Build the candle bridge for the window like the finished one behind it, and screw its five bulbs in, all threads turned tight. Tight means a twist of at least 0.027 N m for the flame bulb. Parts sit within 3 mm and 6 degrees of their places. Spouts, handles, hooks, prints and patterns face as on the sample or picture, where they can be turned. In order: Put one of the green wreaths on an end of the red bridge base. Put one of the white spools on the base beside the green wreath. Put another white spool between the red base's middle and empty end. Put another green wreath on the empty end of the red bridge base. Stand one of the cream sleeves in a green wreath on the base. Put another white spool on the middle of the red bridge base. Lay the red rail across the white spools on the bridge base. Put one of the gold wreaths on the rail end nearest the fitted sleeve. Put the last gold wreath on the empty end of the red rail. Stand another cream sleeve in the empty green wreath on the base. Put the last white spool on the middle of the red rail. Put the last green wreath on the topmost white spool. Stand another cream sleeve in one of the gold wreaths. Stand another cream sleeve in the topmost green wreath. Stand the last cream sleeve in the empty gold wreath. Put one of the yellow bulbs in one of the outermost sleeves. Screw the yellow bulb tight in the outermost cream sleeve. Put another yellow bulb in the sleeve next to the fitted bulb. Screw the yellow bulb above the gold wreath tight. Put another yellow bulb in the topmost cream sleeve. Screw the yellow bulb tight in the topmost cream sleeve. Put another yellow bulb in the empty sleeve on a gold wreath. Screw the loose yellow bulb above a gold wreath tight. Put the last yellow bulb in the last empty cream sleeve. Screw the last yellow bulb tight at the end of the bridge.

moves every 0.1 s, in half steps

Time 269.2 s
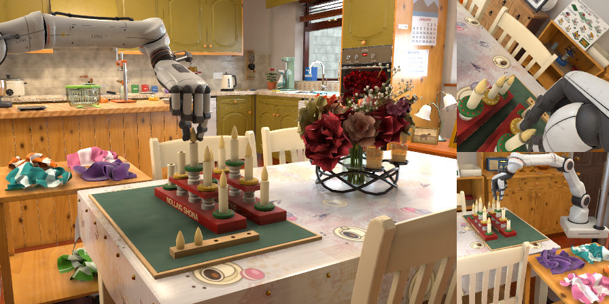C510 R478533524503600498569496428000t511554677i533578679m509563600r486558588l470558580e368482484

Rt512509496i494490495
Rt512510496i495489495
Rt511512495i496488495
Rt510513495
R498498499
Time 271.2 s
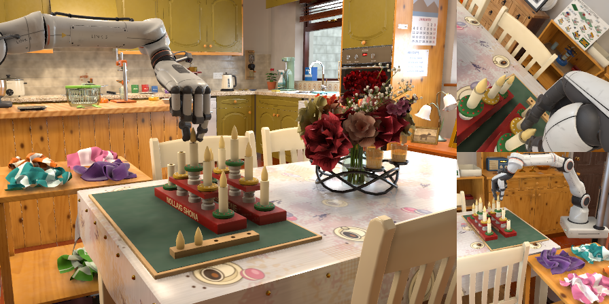C510 R478534524503600498569497428000t512554676i531580679m509563600r486558588l470558580e368482484

Rt512510496i495489495
Rt512511496i496488495
Ri496487495
R498498499t509513496
Rt503499500i499500500
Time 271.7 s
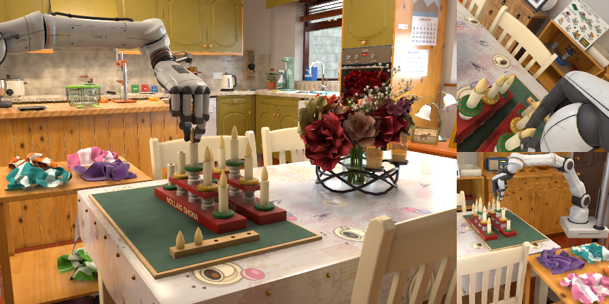C510 R478534524503600498569497428001t520550676i522582678m509563600r486558588l470558580e368482484

Rt502496499i500503500
Rt502495500i500504500
Rt498497499i502503499
Rt491500500i507500500
Rt485504500i512496500
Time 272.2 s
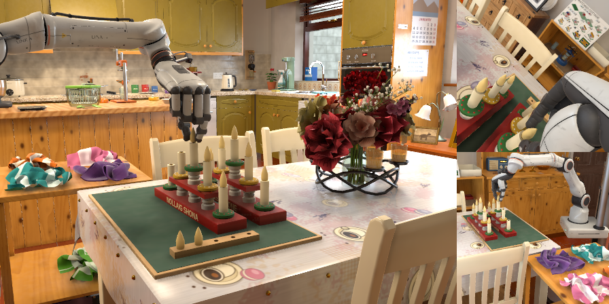C510 R478534524503600498569497428008t519546676i525586678m509563600r486558588l470558580e368482484

Rt486508500i513493500
Rt493508500i507492500
Rt502510499i500491498
Rt509512499i495488497
Rt510512498i494488496
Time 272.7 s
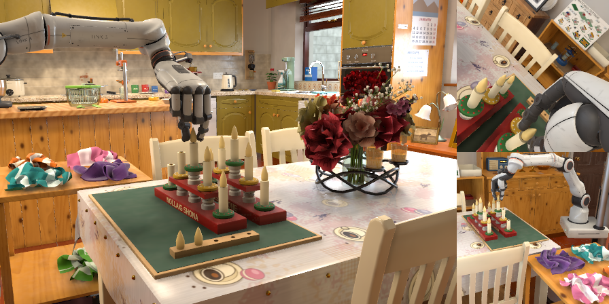C510 R478534524503600498569497428000t508556676i536577678m509563600r486558588l470558580e368482484

Rt511506499i495492497
hold
Rt511507498i495491496
Rt511508497
Rt512509496i495490495
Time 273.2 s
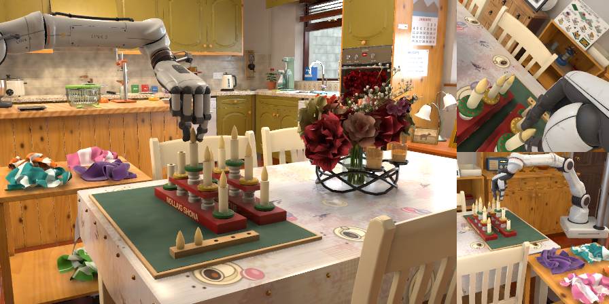C510 R478534524503600498569497428000t513553676i531580679m509563600r486558588l470558580e368482484

Rt512511496i495489495
Rt511512496i495488495
Rt510513496
hold
Rt502498499i500502500
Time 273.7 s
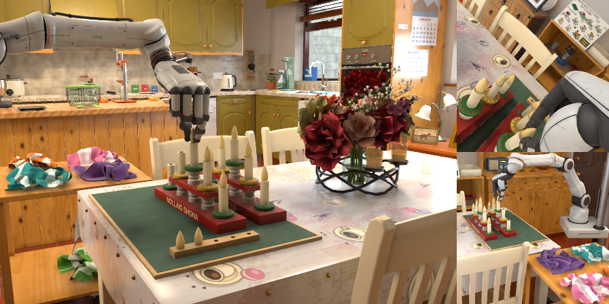C510 R478534524503600498569497428001t522550676i522582678m509563600r486558588l470558580e368482484

Rt500495499i499505500
Rt499495500i500504500
R498498499t494498500i505502500
Rt488502500i511498500
Rt485507500i513494500
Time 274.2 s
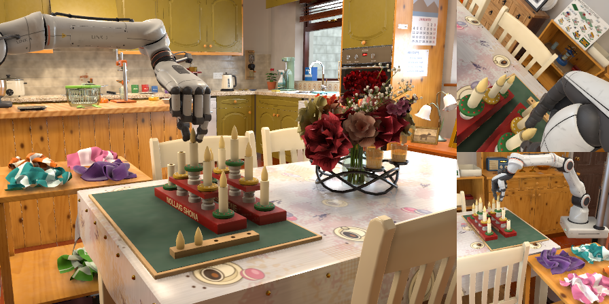C510 R478534525503600498569497428007t516546676i528586678m509563600r486558588l470558580e368482484

Rt490508500i510492500
Rt498509500i503491499
Rt506511499i496489497
Rt510512498i494487496
Rt511507499i495491497
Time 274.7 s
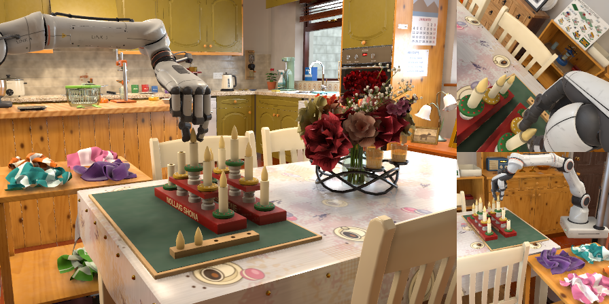C510 R478534524503600498569497428000t508556676i535577678m509563600r486558588l470558580e368482484

Ri496492497
Rt511507498i495492496
Rt511508497i495491496
Rt511509496i495490495
Rt511510496i495489495
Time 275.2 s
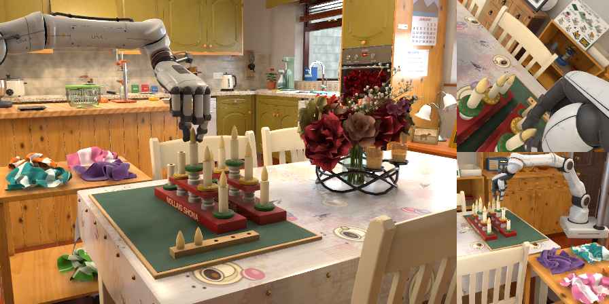C510 R478534524503600498569497428000t514552676i529581679m509563600r486558588l470558580e368482484

Rt511512496i496488495
Rt510513496i497487496
Rt508514496
Rt503499500i499500500
Rt501496500i500503500
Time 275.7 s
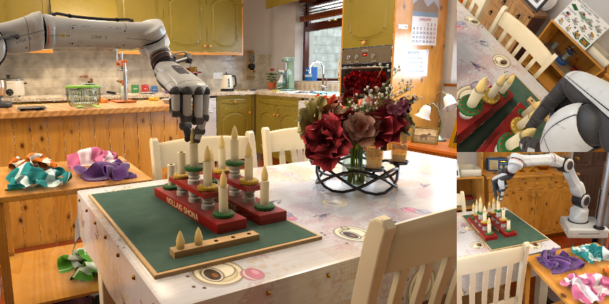C510 R478534524503600498569497428002t521550676i522583679m509563600r486558588l470558580e368482484

Rt501495499i500504499
Rt497497499i503503499
Rt490500500i509500500
Rt485505500i513495500
Rt486508500i512492500
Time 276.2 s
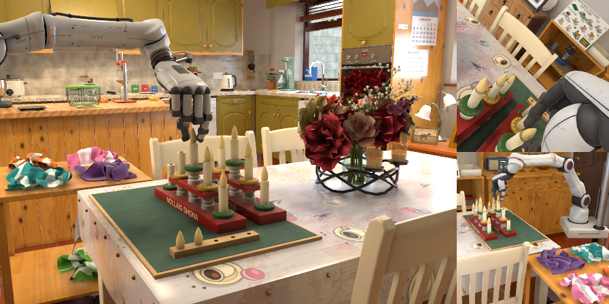C510 R478534525503600498569497428006t512547676i531585678m509563600r486558588l470558580e368482484

Rt494509499i505492499
Rt503510499i498490498
Rt510512499i494488497
Rt512507500i495491498
hold
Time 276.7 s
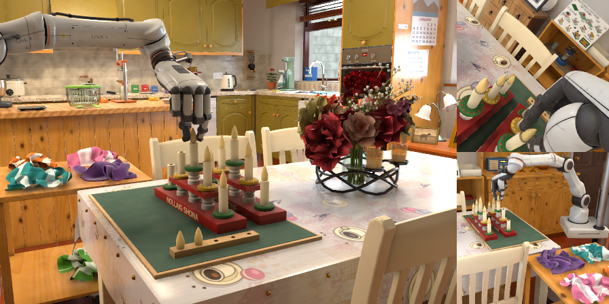C510 R478534524503600498569497428000t508557676i535577678m509563600r486558588l470558580e368482484

R497500497t511506499i496492497
Rt511507498i495491496
Rt512508496i495490495
Rt512510496i495489495
Rt511511496i495488495
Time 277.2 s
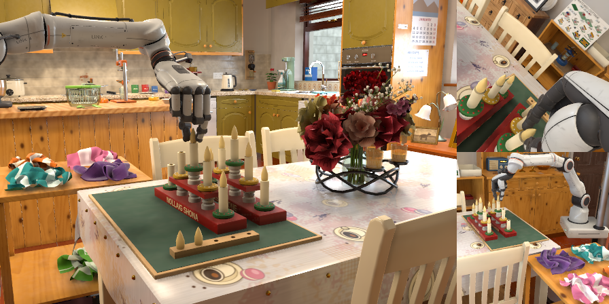C510 R478534524503600498569496428000t515552676i529581679m509563600r486558588l470558580e368482484

Rt511512496i496488495
hold
Rt503499500i498500500
Rt502497500i499502500
Rt501495500i499504500
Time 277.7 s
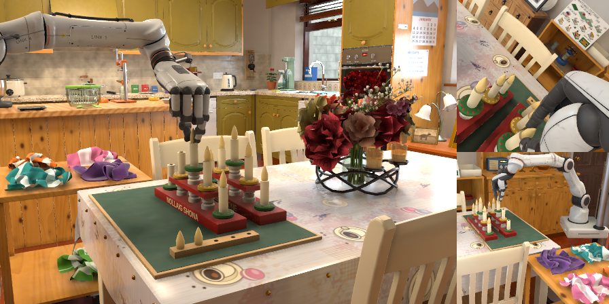C510 R478534524503600498569497428004t521548676i522584679m509563600r486558588l470558580e368482484

Rt499496499i501503499
Rt492499500i506501500
Rt487504500i512497500
R500498497t485508500i513493500
Rt491508500i508492500
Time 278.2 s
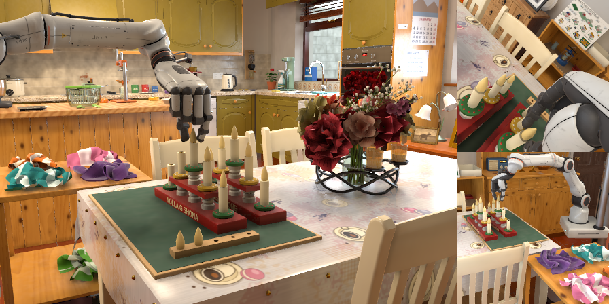C510 R478534524503600498569497428003t509549676i534583678m509563600r486558588l470558580e368482484

Rt500509499i501491498
Rt508511498i496489497
Rt511512498i494488496
Rt511507500i495492498
Rt511506499
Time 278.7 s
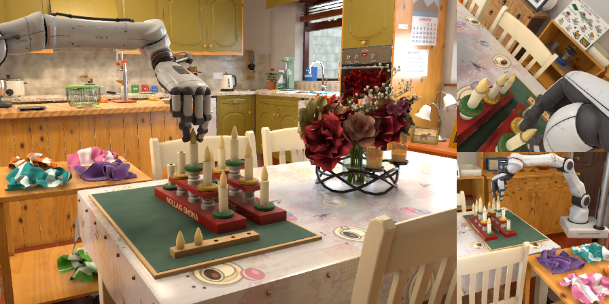C510 R478534524503600498569497428000t508556676i534577678m509563600r486558588l470558580e368482484

Rt511507498i496492496
Rt512508497i496491496
Rt512509496i495490495
Rt512511496i495489495
Rt511512495i495488495
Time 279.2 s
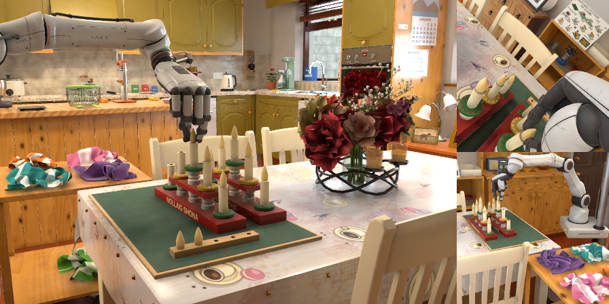C510 R478534524503600498569497428000t515551676i528581679m509563600r486558588l470558580e368482484

Rt510513496
Ri500487496
Rt503499500i500501500
Rt502496500i500504500
Rt500495500i499504500
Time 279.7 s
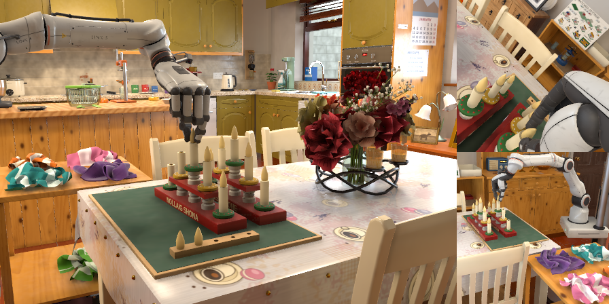C510 R478534524503600498569497428004t522548676i523584678m509563600r486558588l470558580e368482484

Rt495497500i503502500
R497498497t489501500i510499500
Rt485506500i513495500
Rt488508500i512493500
Rt496509499i504492499
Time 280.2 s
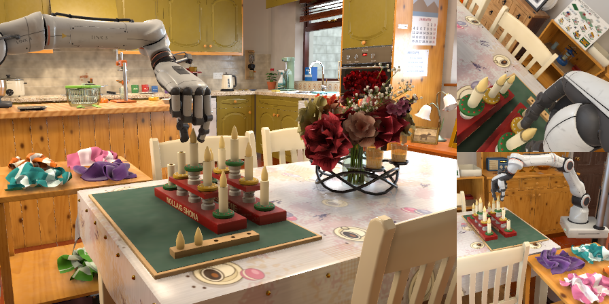C510 R478534524503600498569497428003t509548676i534583679m509563600r486558588l470558580e368482484

Rt505511499i497489498
Rt511513498i494487496
Rt511507499i495491497
Rt511506499
Ri496492496
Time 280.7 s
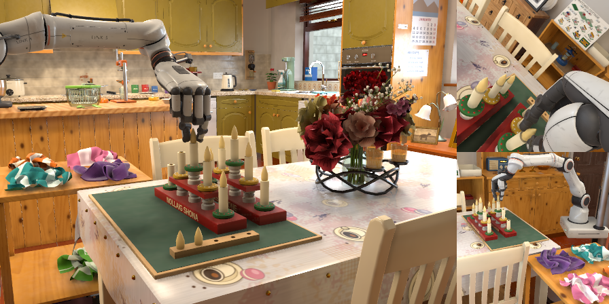C510 R478534524503600498569497428000t510556676i534577679m509563600r486558588l470558580e368482484

Rt511508498i495491496
Rt511509497i494490496
Rt512509496i494489495
Rt512511496
Rt512512495i497488495
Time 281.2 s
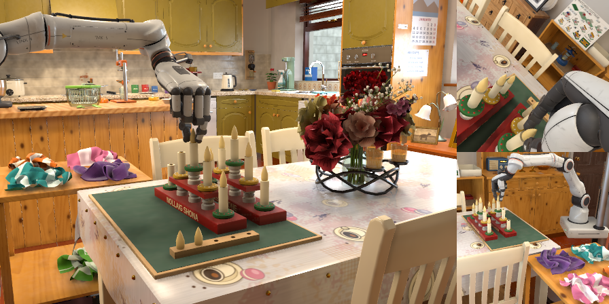C510 R479534524503600498569496428000t514551676i526581678m509563600r486558588l470558580e368482484

Rt512513496
Rt508498500i498501500
R498496499500500500500t507495500i499504500
Rt505494500i499505500
Rt499497500i502503500
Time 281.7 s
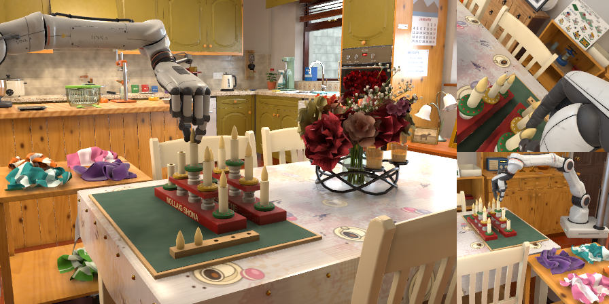C510 R478534524503600498569496428006t522547676i522585678m509563600r486558588l470558580e368482484

Rt491500500i507500500
R497498497t486504500i512496500
Rt486508500i513493500
Rt492508500i507492499
Rt502510499i500491498
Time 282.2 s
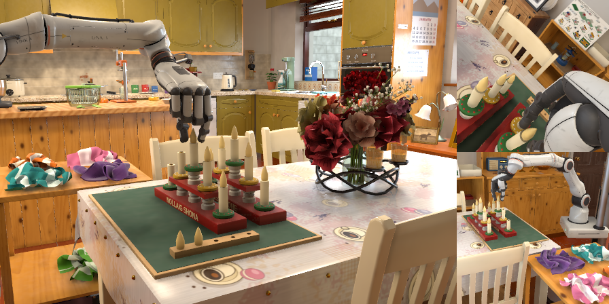C510 R478534524503600498569496428000t506552676i537580678m509563600r486558588l470558580e368482484

Rt509512499i495488497
Rt511512498i494488496
Rt510506499i495491497
Rt511506499i496492497
Rt512506498i496492496
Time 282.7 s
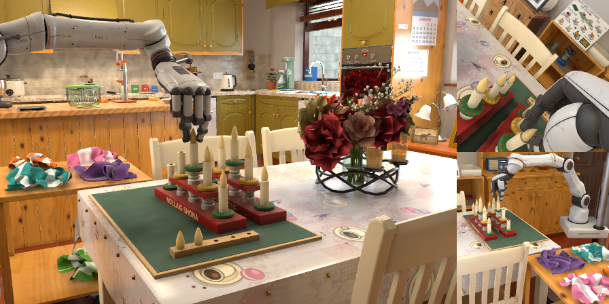C510 R479534524503600498569496428000t509556676i533577678m509563600r486558588l470558580e368482484

Rt513507498i495492496
Rt514508497i494491496
Rt516508497i495491496
Rt517509497i495491496
Rt515510497
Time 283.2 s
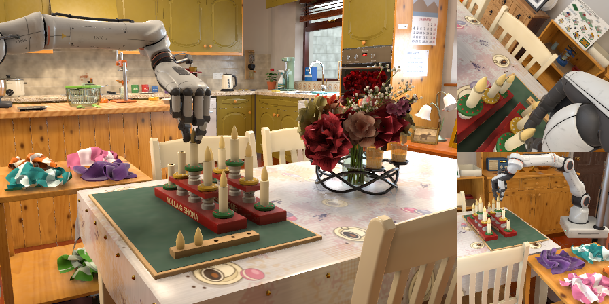C510 R478535524503600498569496428000t515554675i524581678m509563600r486558588l470558580e368482483

Rt513511497i499488496
Rt505505499i501492498
Rt501494501i500503500
Rt500487502i499510501
Rt500488502
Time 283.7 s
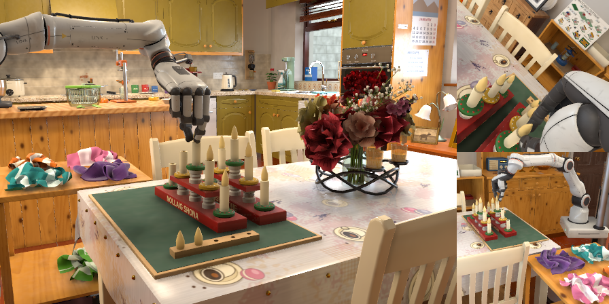C510 R478534524503600498569496428000t523552675i523582678m509563600r486558588l470558580e368482484

Rt499493501
Rt499498500
Rt498499500
Rt501500500
Rt500500501m500500502r500499502l500500501
Ri499501500m499499505r499500503l500499502
Rl500500502
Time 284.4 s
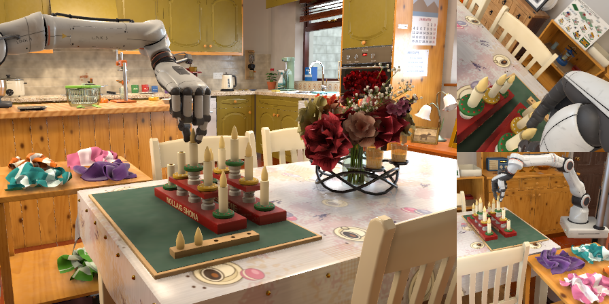C510 R478534524503600498569496428009t522545677i522587678m509563603r486558590l470557581e368482484

Rt500495500i499506500r500500503l500499502
Rt500490500i500511500m500500501
Rr500499502l500499501
Rl501499501
Ri499502500r500500501l501499501
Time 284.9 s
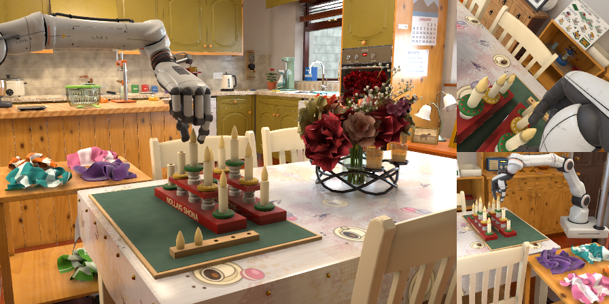C510 R478534524503600498569496428024t521535677i522598678m509562606r486557593l470556584e368482484

Rl501499501
R498492499
R498480499
R498464496
R498448496
R499446486
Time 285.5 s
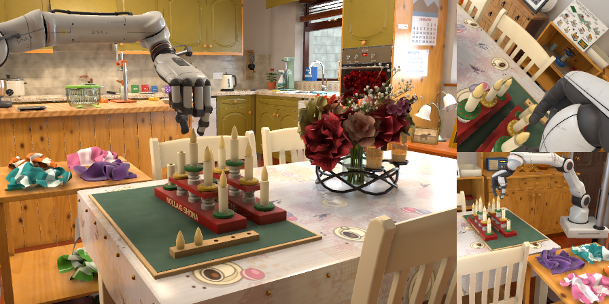C510 R478527524503600498569496428024t521535677i522598678m509562606r486557594l470555585e369482484

R502460470
R506482450502500501500
R507500427
R508518410502500501500
R508530407
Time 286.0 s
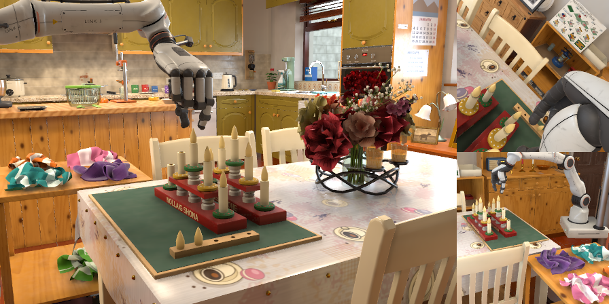C510 R480524509502600498569498428024t521535677i522598678m509562606r486557594l470555584e366477476

R507540409
R507546409500500500500
R508548410
R507550414500502500500
R506552416500502500500
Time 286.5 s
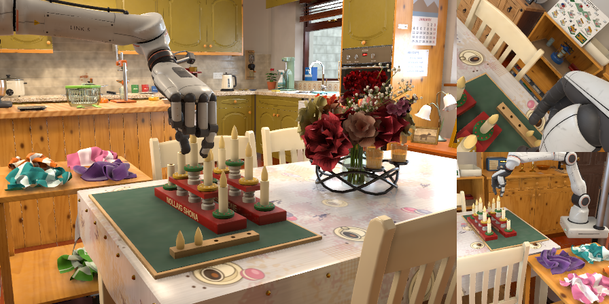C510 R482536487501600499569499428024t521535677i522598678m509562606r486557594l470555584e360472465

R508556417500500500500
R508558417
R506560421500500500500
R506560429
R504556440
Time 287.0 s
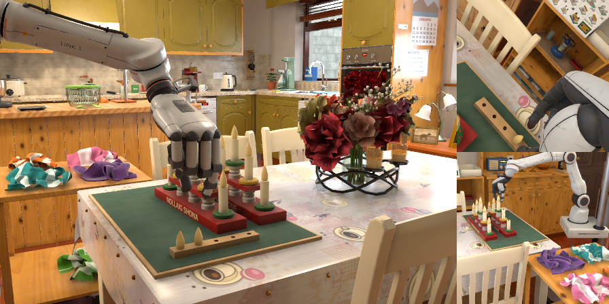C510 R485554463500600500570500428024t521535677i521598678m509562606r486557594l470555584e360471459

R502550454
R502536473500502500500
R499520489
R498508496
hold
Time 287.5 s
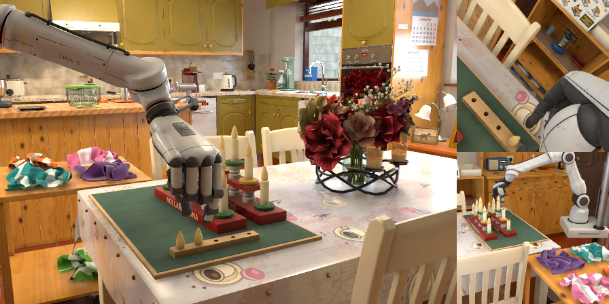C510 R485563457499600500569501428024t521535677i521598678m509562606r486557594l470555585e362471458

hold
R500506500
R502516501
R499530502
R497540500500500497500
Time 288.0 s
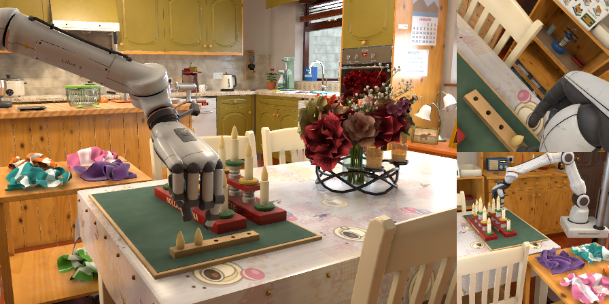C510 R486567457499600500569500427024t521535677i521598678m509562606r486557594l470555584e363472458

R497538500
R498532499
R498522499
R498514499
R498504499
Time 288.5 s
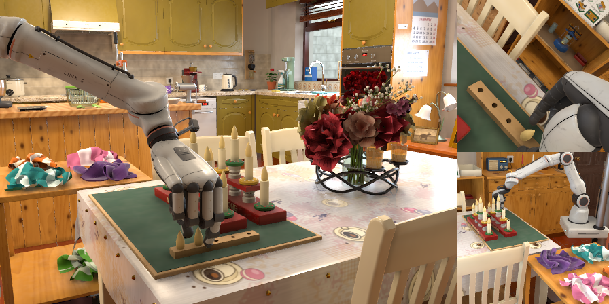C510 R486576457500600500569500428024t521535677i521598678m509562606r486557594l470555585e365473459

hold
hold
hold
Rt500506500i500495500
Rt500512500i500489500
Rt500512500i501488500
